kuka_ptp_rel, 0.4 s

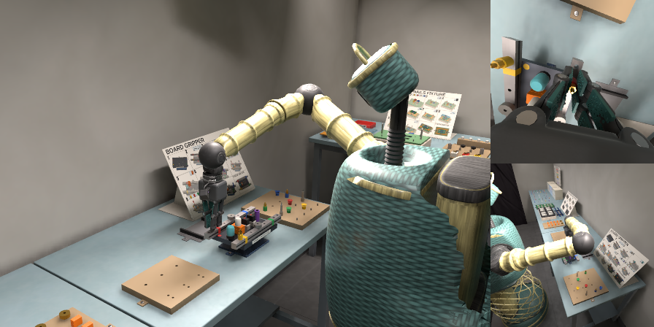R joints 115 28 70 115 -73 -74 -7, 613 16 91, 0 0 -100, 100 -3 0, 11. Torso joints 575. Base. Camera -265 1153 783, 52 -79 -32, -83 -55 0

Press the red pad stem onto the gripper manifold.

PTP_REL {A1 -0.34, A2 -0.12, A3 -0.63, A4 0.16, A5 -0.61, A6 0.70, A7 0.20}
GRIP(0.0)
